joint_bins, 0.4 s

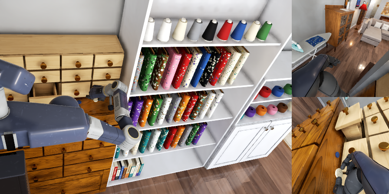R joints 94 68 -84 86 104 -66 -99, 473 -437 1129, 45 -15 -88, 31 95 0, 12, tips 17 28 107, 17 65 108, 6 44 67, -10 42 59, -21 40 53. L joints 91 84 -23 109 91 -106 77, 383 383 1473, 45 -52 -73, -68 -72 9, 96, tips 15 12 123, 21 -106 124, 4 -106 125, -13 -107 122, -28 -104 102. Torso joints 787. Camera -612 -112 2270, 63 -38 -68, -32 -92 21

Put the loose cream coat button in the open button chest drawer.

127 129 129 128 128 128 128 22 128 128 128 128 128 128 128 128 128 128 128 128 128 128 128 128 128 128 128 128 128 128 255 128 128 128 128 128 128 128 128 128 128 128 128 128 128 128 128
